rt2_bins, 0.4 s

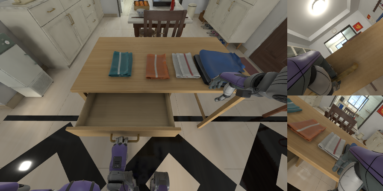R 442 -306 873, 9 0 -100, 100 -1 9, 46, tips 15 16 125, 21 77 126, 4 77 126, -13 78 121. L 291 91 663, 71 0 -71, -71 0 -71, 0, tips 15 -44 121, 20 -52 125, 2 -48 123, -13 -51 123. Base. Head 0 54. Camera 184 0 1214, 58 0 -81, 0 -100 0

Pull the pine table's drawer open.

0 128 128 128 128 128 128 133 128 128 128 128 128 128 128 128 128 128 128 128 120 128 128 128 128 128 254 128 128 128 128 128 128 128 128 128 128 128 128 128 128 128 128 128
